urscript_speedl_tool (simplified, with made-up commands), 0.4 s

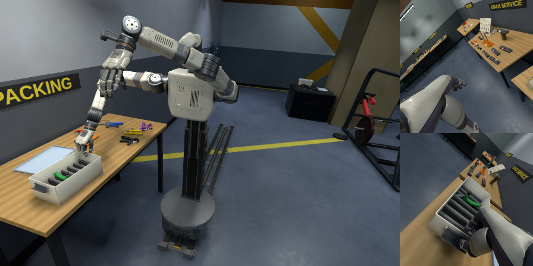R -591 661 990, -1 100 0, -32 0 -95, 5, tips 15 32 124, 15 61 125, 6 44 74, -10 40 66, -21 39 59. L -288 203 717, 0 100 0, 27 0 96, 96, tips 15 12 123, 21 -106 124, 4 -106 125, -13 -107 122, -28 -104 102. Base. Camera 767, 3 44 90, 100 -7 0

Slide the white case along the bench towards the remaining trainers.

right: speedl(in_tool([-0.002, -0.065, 0.000, -0.01, 0.03, 0.00]), a=5)
right: rq_move(241)
right: set_thumb([0.000, 0.000, 0.000])
right: set_index([0.000, 0.000, 0.000])
right: set_middle([0.000, 0.000, 0.000])
right: set_ring([0.000, 0.000, 0.000])
right: set_little([0.000, 0.000, 0.000])
left: speedl(in_tool([0.000, 0.000, 0.000, 0.00, 0.00, 0.00]), a=5)
left: rq_move(0)
left: set_thumb([0.000, 0.000, 0.000])
left: set_index([0.000, 0.000, 0.000])
left: set_middle([0.000, 0.000, 0.000])
left: set_ring([0.000, 0.000, 0.000])
left: set_little([0.000, 0.000, 0.000])
set_base([0.000, 0.000, 0.000])
